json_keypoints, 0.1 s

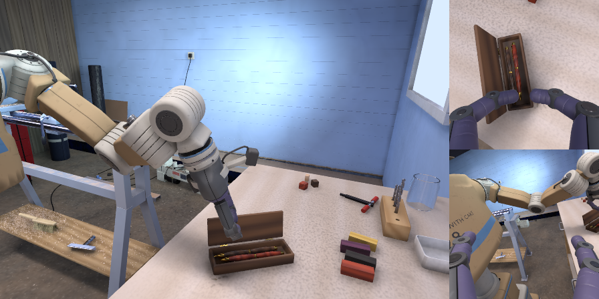R 315 -108 268, -24 97 -10, 93 19 -32, 126, tips 0 -74 146, 0 74 147. L 567 275 99, 31 29 -91, 51 -85 -11, 13, tips 0 15 131, 0 -14 131. Camera 728 -140 392, -39 87 -31, 91 42 2
{"right": {"points": [343.8, -224.1, 280.2, 247.5, -122.3, 291.4, 382.9, -94.0, 244.3], "thumb": [0.0, -74.4, 146.1], "index": [0.0, 73.6, 146.7]}, "left": {"points": [530.2, 239.5, 207.9, 575.3, 260.6, 97.5, 558.5, 288.9, 101.0], "thumb": [0.0, 15.3, 130.6], "index": [0.0, -14.4, 131.2]}}

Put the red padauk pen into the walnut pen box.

{"right": {"points": [343.6, -223.9, 280.4, 247.4, -122.2, 291.5, 382.7, -93.9, 244.4]}, "left": {"points": [519.3, 246.2, 222.7, 581.3, 244.0, 116.2, 555.5, 293.8, 114.9], "thumb": [0.0, 30.3, 132.6], "index": [0.0, -31.4, 134.7]}}
